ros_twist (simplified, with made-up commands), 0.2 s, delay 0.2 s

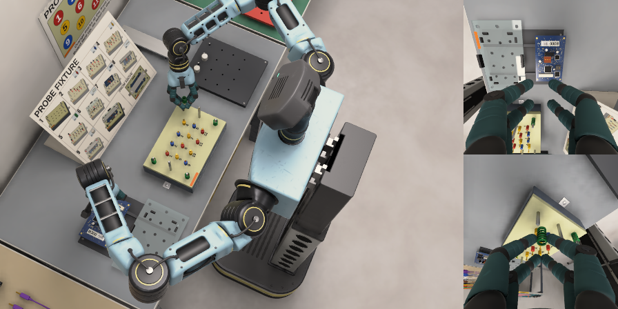R 418 -97 129, -25 35 -91, -82 -57 0, 13, tips 18 -13 131, 19 16 131, -19 7 131, -19 -6 131. L 461 300 178, 0 0 -100, 100 -2 0, 22, tips 19 19 131, 19 -19 131, -19 -19 131, -19 19 131. Base. Camera 11 568 1672, 12 -34 -93, -91 -42 4

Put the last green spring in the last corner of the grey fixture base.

right_twist: {linear: {x: 0.000, y: -0.002, z: 0.000}, angular: {x: 0.00, y: 0.00, z: 0.00}}
right_gripper: {position: 0.010}
right_thumb: {thumb_x: 0.000, thumb_y: 0.000, thumb_z: 0.000}
right_index: {index_x: 0.000, index_y: 0.000, index_z: 0.000}
right_middle: {middle_x: 0.000, middle_y: 0.000, middle_z: 0.000}
right_ring: {ring_x: 0.000, ring_y: 0.000, ring_z: 0.000}
left_twist: {linear: {x: 0.000, y: 0.000, z: 0.000}, angular: {x: 0.00, y: 0.00, z: 0.00}}
left_gripper: {position: 0.022}
left_thumb: {thumb_x: 0.000, thumb_y: 0.000, thumb_z: 0.000}
left_index: {index_x: 0.000, index_y: 0.000, index_z: 0.000}
left_middle: {middle_x: 0.000, middle_y: 0.000, middle_z: 0.000}
left_ring: {ring_x: 0.000, ring_y: 0.000, ring_z: 0.000}
cmd_vel: {linear: {x: 0.000, y: 0.000}, angular: {z: 0.00}}
